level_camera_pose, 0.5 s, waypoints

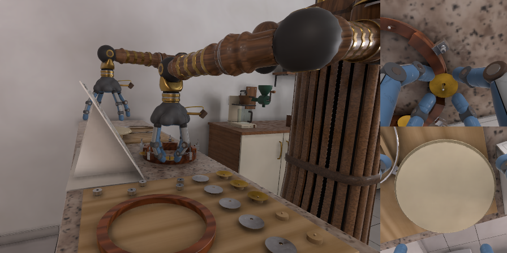R -390 129 1074, 0 100 0, -65 0 -76, 195, tips 0 -110 179, 109 0 179, 0 109 179, -109 0 179. L -61 219 736, 0 100 0, 77 0 -64, 45, tips 0 32 179, 32 0 179, 0 -32 179, -32 0 179. Base. Camera 1121, 1 16 99, 100 -3 0
R403532519500600500435500424195t500500500i500500500m500500500r500500500 L485555434500600500577500436045t500500500i500500500m500500500r500500500 B500500500

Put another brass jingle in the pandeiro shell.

L491542426500600500577500437071t500513500i514500500m500487500r487500500
